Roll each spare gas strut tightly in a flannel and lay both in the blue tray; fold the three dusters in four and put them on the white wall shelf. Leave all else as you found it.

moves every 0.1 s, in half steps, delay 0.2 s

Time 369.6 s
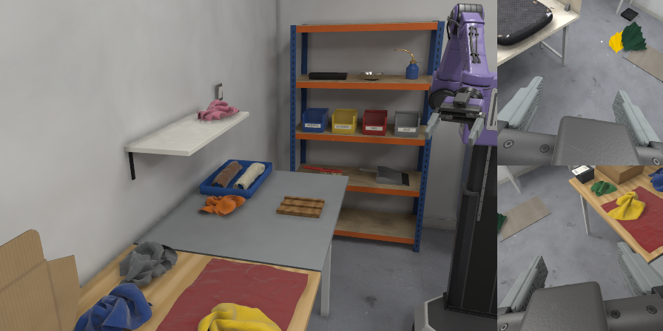C519 R624575510444553436424500565094e675504615 L785575466524553418404500472094e823515569

hold
hold
hold
hold
B502500500
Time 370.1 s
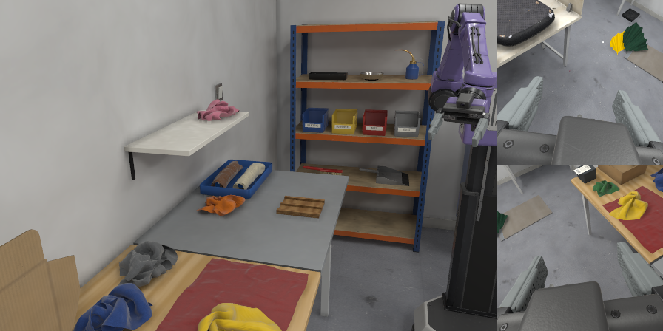C519 R625575509445553436424500565094e675505614 L786575466524553418404500472094e824515570

B507500500
B513500500
B519500500
B525500500
B530500500
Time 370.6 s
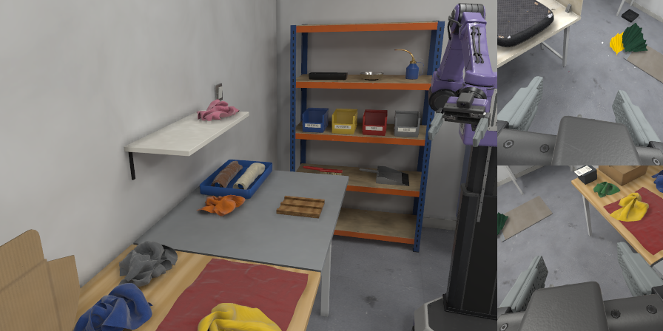C519 R624575506445553436424500565094e674505612 L785575463524553418404500472094e823515567

B535500500
B539500500
B544500500
B549500500
B554500500
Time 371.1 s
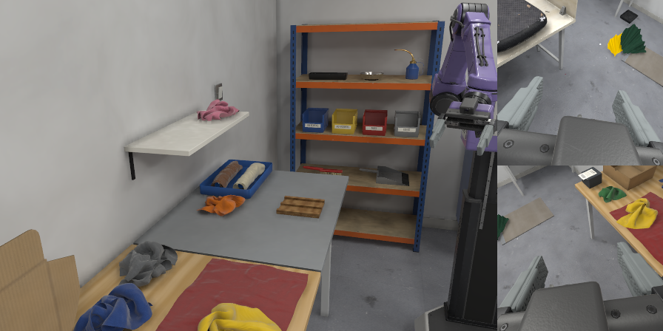C519 R618575489445553436424500565094e669505596 L779575446524553418404500472094e818515551

B558500500
B561500500
B564500499
B567500499
B569500500
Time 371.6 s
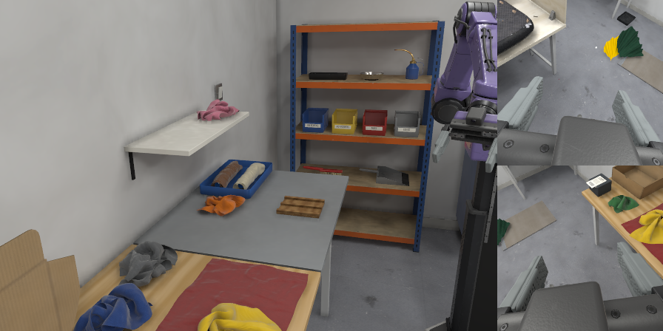C519 R608575460445553436424500565094e660505568 L769575417524553418404500472094e808515524

B571500500
B573500500
B575500500
B576500500
B576500499
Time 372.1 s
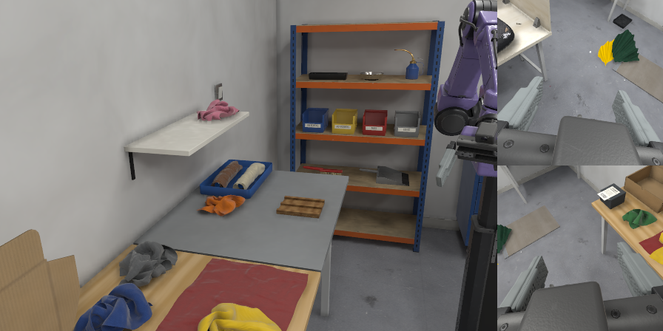C519 R596575424445553436424500565094e648505533 L757575381524553418404500472094e796515488

B576500499
B575500500
B574500500
B573500500
B571500499
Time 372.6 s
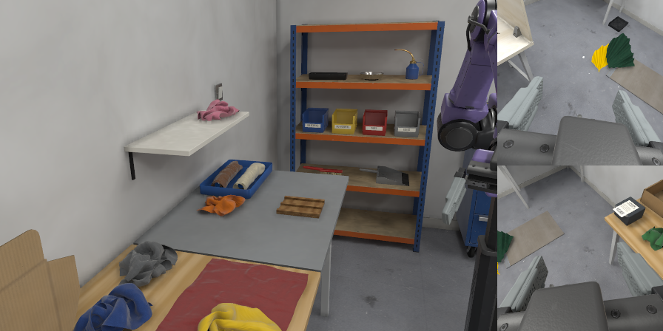C519 R582575386444553436424500565094e634505495 L743575343524553418404500472094e783515450

B569500500
B567500500
B564500500
B560500499
B556500500
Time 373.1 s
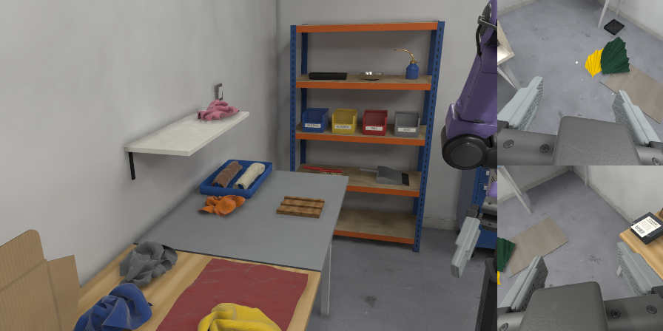C519 R570575351444553436424500566094e622505460 L731575308524553418404500472094e770515415

B553500500
B549500500
B544500499
B539500500
B534500500
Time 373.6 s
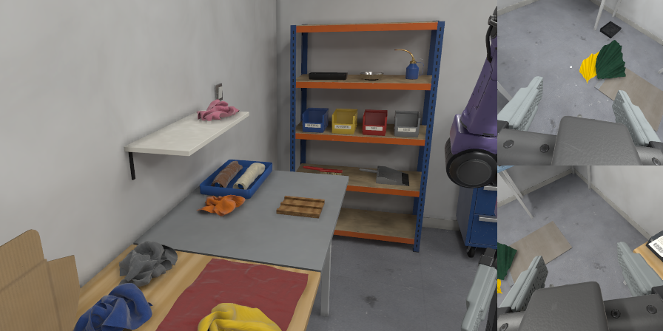C519 R560575324444553436425500566094e612505432 L721575280523553418404500472094e761515386

B528500500
B523500500
B518500500
B512500500
B506500500
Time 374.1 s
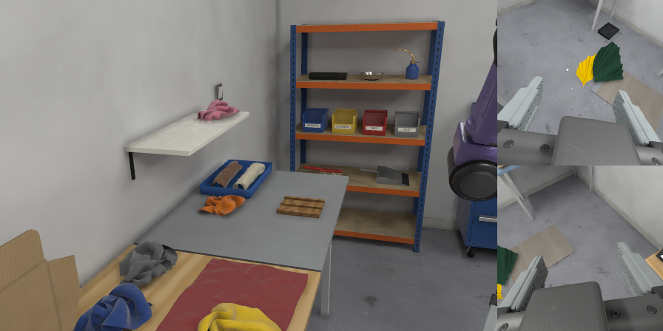C519 R555575309444553436425500566094e607505416 L716575265523553418404500472094e755515370

hold
hold
hold
hold
hold
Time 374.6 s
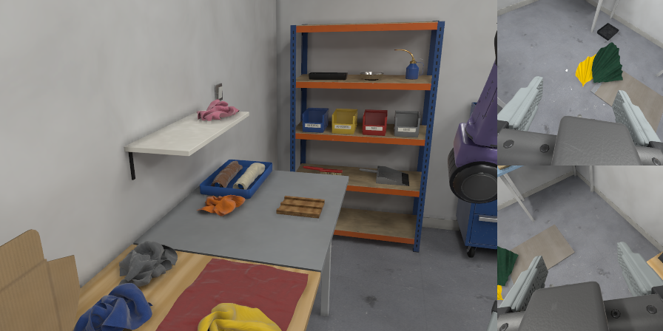C519 R555575307444553436425500566094e605505412 L715575264523553418404500472094e754515367

hold
B500500497
B500500490
B500500482
B500500475
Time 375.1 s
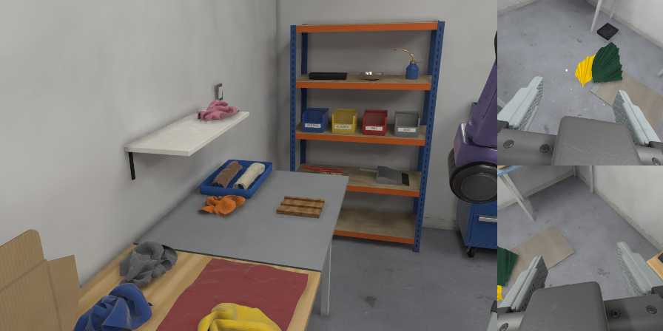C519 R554575308444553437425500566094e605505413 L715575263523553418404500473094e754515367

R496502501 L496500499 B500500469
R496500501 L496500499 B500500463
B500500456
R499498502 B500500450
R499500502 B500500444
